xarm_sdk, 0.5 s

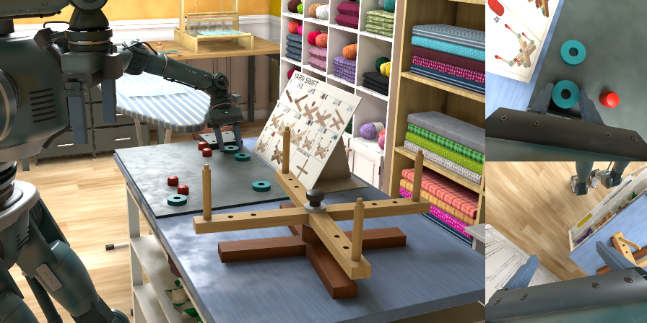R 353 -326 360, 0 0 -100, 0 100 0, 110. L 387 632 25, 29 -40 -87, -82 -57 -1, 48. Base. Camera 744 -1241 634, -16 93 -33, 99 17 0
right.set_servo_cartesian([353.2, -325.6, 359.9, 180.0, 0.0, -180.0])
right.set_gripper_position(850)
left.set_servo_cartesian([387.3, 631.8, 24.9, -179.4, -30.0, -55.3])
left.set_gripper_position(371)
base.move(0.0, 0.0, 0.0)

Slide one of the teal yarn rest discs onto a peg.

left.set_servo_cartesian([388.3, 631.7, 45.7, -179.4, -29.9, -55.3])
left.set_gripper_position(291)
base.move(0.0, 0.1, 0.0)
